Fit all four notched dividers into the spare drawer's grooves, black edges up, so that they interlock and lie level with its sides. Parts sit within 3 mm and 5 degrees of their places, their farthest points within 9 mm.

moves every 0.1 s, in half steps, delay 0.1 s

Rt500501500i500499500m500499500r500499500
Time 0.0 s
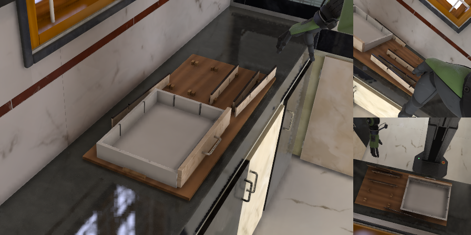C535 R614708645500600500410500543096t515488623i521606624m504606625r487607622e679603620

R490494500500498502500t500509501i500491501m500491500r500491500
R474484504501498506500t500512501i500487501m500488500r500488500
R455474509500496508500t500515501i500486501m500488500r500488500
R441464511501492512500t500513500i500488500m500488500r500488500
R433458511503490514500t500512500i500489500m500488500r500488500
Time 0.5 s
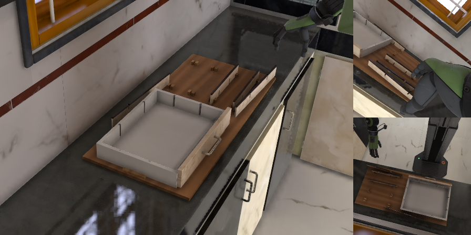C535 R607704646495600500409495541074t515502624i521590626m504593625r488593622e677602621

R433454511503492514500t500512500i500489500m500488500r500488500
R440454509501492512500t500512500i500488500m500488500r500488500
R448458505501492512500t500510500i500488500m500488500r500488500
R458466504502494510500t500509500i500488500m500488500r500488500
R470476503502496508500t500509500i500494500m500490500r500495500
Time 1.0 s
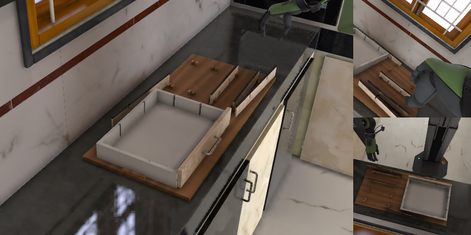C535 R590692649483599502407484533038t515520624i521572626m504574625r488574622e672598625

R484486500t500503500i500495500m500495500r500495500
R494494500t500503500m500497500r500496500
Rt500502499i500497499
Rt501510498i500494498m500496499
Rt500503500i500499500m500499500
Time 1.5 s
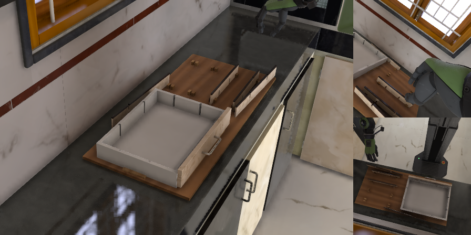C535 R587689649481598502407481532023t515527624i521564625m504566625r488566622e671598626

Rt500506499i500497499m500498499
Rt499497501i500503501m500501500
hold
hold
hold
R500506500i500501500e500506500
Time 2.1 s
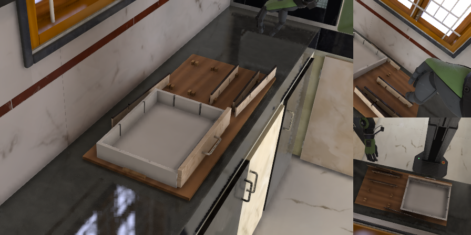C535 R587689649481598502407481532021t515529624i521565625m504565625r488566622e671598626

R500516500e500516500
R500526500e500528500
R500536500e502536500
R498546500e503546497
R498552500e507556494
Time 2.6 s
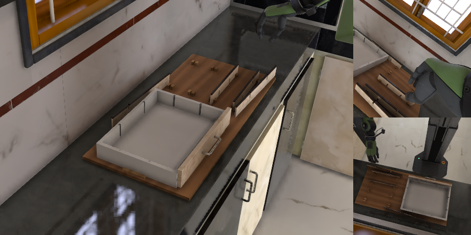C535 R588696649481598502407481532021t515529624i521565625m504565625r488566622e671603626

R498554500e508556492
R496552501e505552495
R494548501e500544500
R494546501e498542500
R496550499e502544500
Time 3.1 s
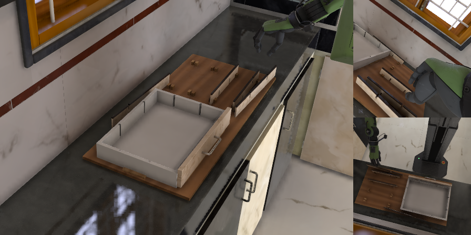C535 R588709649480598503407480532021t515529624i521565625m504565625r488566622e672618625

R496550499e501546498
R496548501e500544500
R494546501e498542500
R494548501e502546500
R496548501e500544500
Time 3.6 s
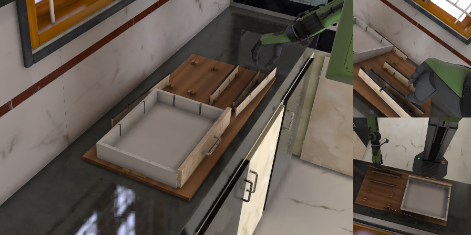C535 R588722649480598503407480532021t515529624i521565625m504565625r488566622e672630625

R496548501e500544500
R496546501e500544500
R496548501e502544500
R496548501e501546498
R496548501e502544500
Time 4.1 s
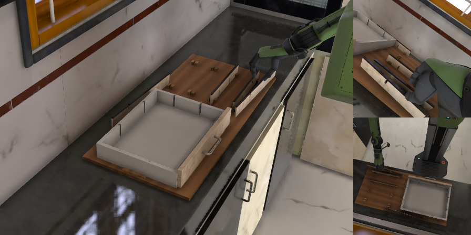C535 R588734649480598503407480532021t515529624i521565625m504565625r488566622e672642625

R496542501e497538503
R496532501e492526508
R496520501e495518505
R500510500e498508500
hold
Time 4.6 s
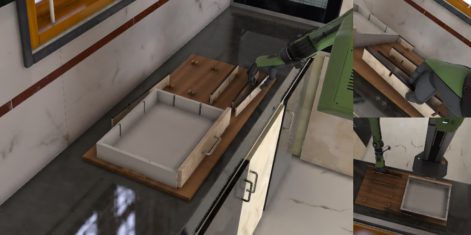C535 R587743649481598502407481532021t515529624i521565625m504564624r488566622e671651626

Rm500502501
hold
R502502500m500501501
Rt500503500i500497500m500499501r500497500
Rt500505500i500495500m500496501r500495500
Ri500495500m500495500r500495500
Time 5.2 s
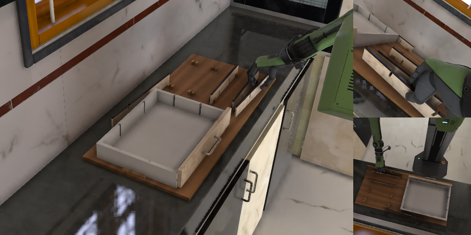C535 R587743649480598502407481532021t515529624i521565625m504565625r488565622e671652626

Rt500505500i500495500m500495500r500494500
R502502500t500504500i500495500m500494500r500494500
Rt500504500i500495500m500495500r500494500
Rt500504500i500494500m500494500r500494500
Rt501500500i500499500m500494500r500495500
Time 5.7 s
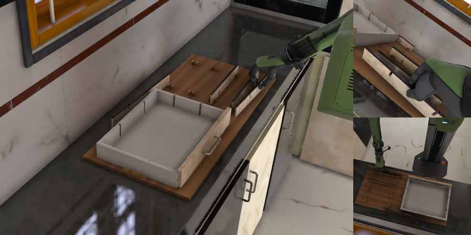C535 R587743649481598502407481532006t515536625i521557626m504557626r488556622e671652626

Rt501505498i500496498m500499499r500496500
Rt502519492i499489495m500497497
Rt503532485i499482492m501494495
Rt504535481i498479490m501491494r501494497
Rt504533482m501491495r501493496
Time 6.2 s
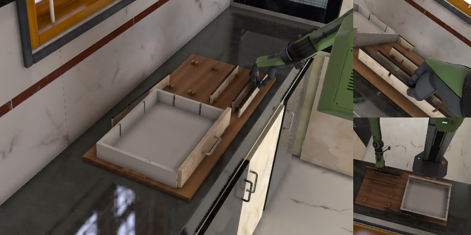C535 R587743649481598502407481532000t515539624i522555625m504553624r487551622e671652626

Rt504534482r502491496
Rm500491496r501493497
Rr501494497
hold
Rt505533483m500492496
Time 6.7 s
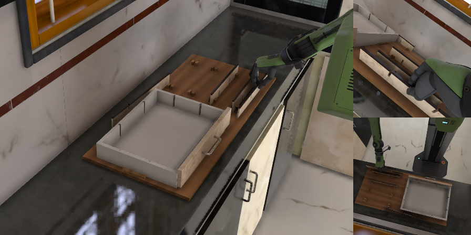C535 R587743649481598502407481532000t516539624i523555625m505552624r487550622e671652626

hold
Rt504533482r501495498
hold
Rt503533482
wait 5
R500498500
R500488500e500488500
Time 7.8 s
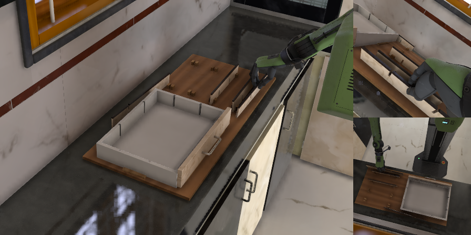C535 R587743649481598502407481532000t516539623i523555625m504552624r487549622e671652626

R500472500e502474500
R500458498e498458500
R501448498e493448506
R501442498e490442509
R501446498e495448505
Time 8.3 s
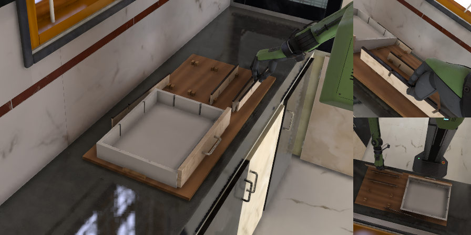C535 R587735649481598502407482532000t516539623i523555625m504552624r487549622e670643626

R506452499e500456500
R506452499e500458500
R505450497e500456500
R503454497e502460500
R504464499e508470492
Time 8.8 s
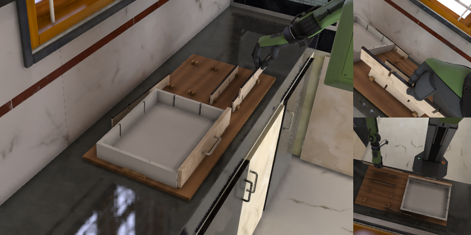C535 R587722649482598501407482532000t516539623i523555625m504552624r487549622e670630627

R504480499e509486494
hold
hold
hold
hold
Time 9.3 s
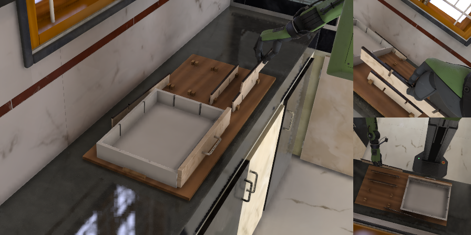C535 R587717649481598502407481532000t516539623i523555625m504552624r487549622e671626626

hold
B495500499
B484500496
B469500491
B455501487
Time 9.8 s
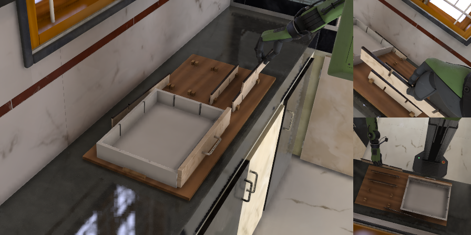C535 R589717648481598502407482532000t516539623i523555625m504552624r487549622e674626625

B447501485
B444501486
B447501488
R494500501 B455500489
B467500492
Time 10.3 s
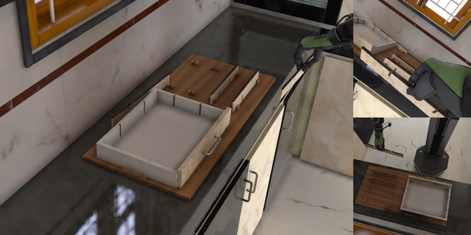C535 R623717637481598503409481537000t516539623i523555625m504552624r487549622e705626609

B482500495
B495500500
B501500508
B501500518
B500500528
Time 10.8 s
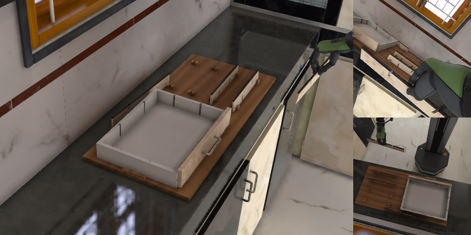C535 R632717633481598503409481538000t516539623i523555625m504552624r487549622e714626605

B500500536
R501496496 B500500544
B500500552
B500500559
B500500564
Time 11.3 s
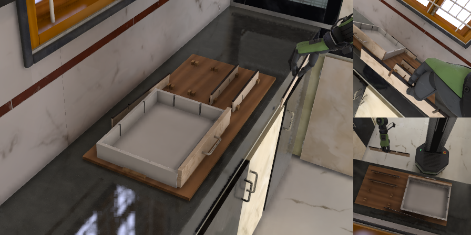C535 R611717627481598500405481524000t516539623i523555625m504552624r487549622e696625611

B500500569
R500498498 B500500574
B500500577
R498500499 B500500579
B500500580
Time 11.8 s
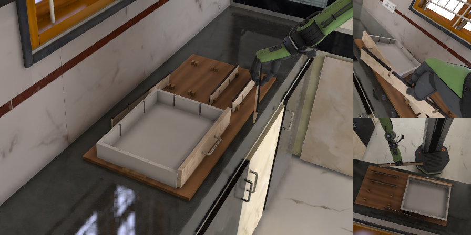C535 R576717607481598495402481498000t516539623i523555625m504552624r487549622e662625615

B500500580
B500500579
B500500577
B500500574
B500500569
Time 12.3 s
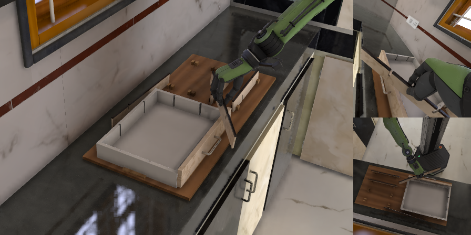C535 R544717575484598490407481468000t516539623i523555625m504552624r487549622e624625609

B500500564
B500500558
B500500551
B500500543
R500500500 B500500535
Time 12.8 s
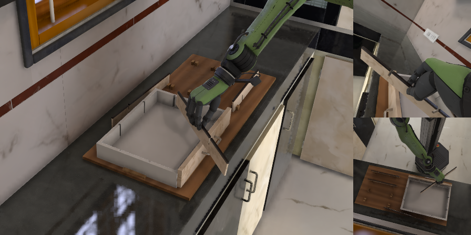C535 R527717544487598486417481447000t516539623i523555625m504552624r487549622e597625596

B500500526
R500502502 B500500517
B500500508
hold
hold
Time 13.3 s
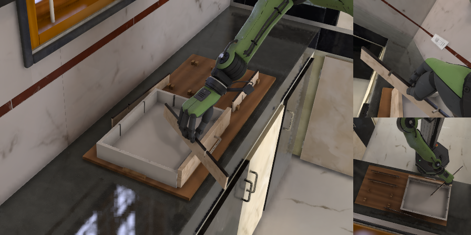C535 R522717532488598485422481440000t516539623i523555625m504552624r487549622e588625590

hold
hold
R489496505500508500500
R476492512502518500500
R467490523501528498500
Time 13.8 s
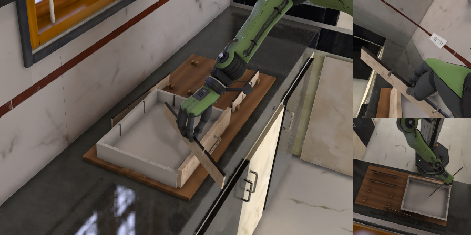C535 R521716533487598486420481444000t516539623i523555625m504552624r487549622e588625590

R464488530501534498500
R466492535501538498500
R470494538500538498500
R478498543500538498500
R485502547500536498500
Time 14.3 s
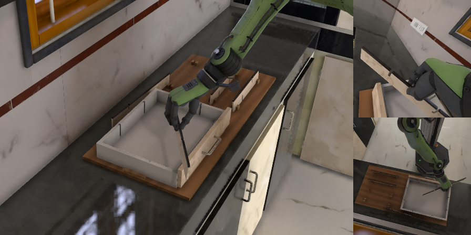C535 R512714543486599491405484473000t516539623i523555625m504552624r487549622e585622589

R490508552500536498500
R496512557499538496500
R501516562499538496500
R505516563500536498500
R511518561500532498500
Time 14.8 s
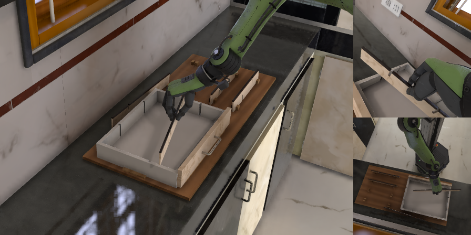C535 R510718559486599494401487508000t516539623i523555625m504552624r487549622e584620588

R516518556500528498500
R516514546500522498500
R512510532500516498500
R506504515
R503500503502502500500
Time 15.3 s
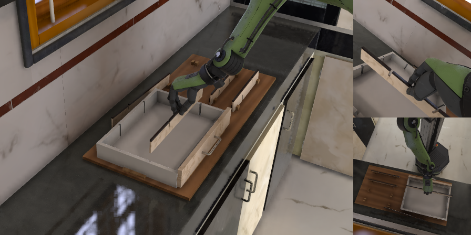C535 R514722571487599496405488529000t516539623i523555625m504552624r487549622e584620588

hold
hold
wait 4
R500498498
hold
hold
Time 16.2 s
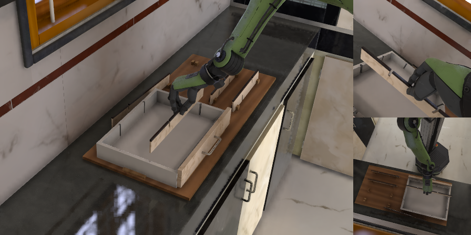C535 R514721571487599497405488530000t516539623i523555625m504552624r487549622e583619588

hold
R502504500e504508501
R502516500e502520501
R500528500e500530500
R498530499e498530499
R498520499e498520500
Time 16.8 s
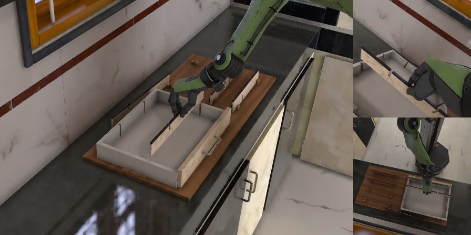C535 R514725571487599497405488530000t516539623i523555625m504552624r487549622e584623588

hold
hold
hold
hold
hold
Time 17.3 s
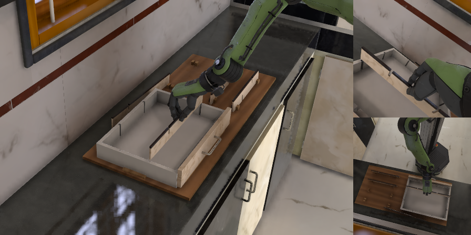C535 R514727571487599497405488529000t516539623i523555625m504552624r487549622e584625588

R498500500
R499500502
hold
hold
hold
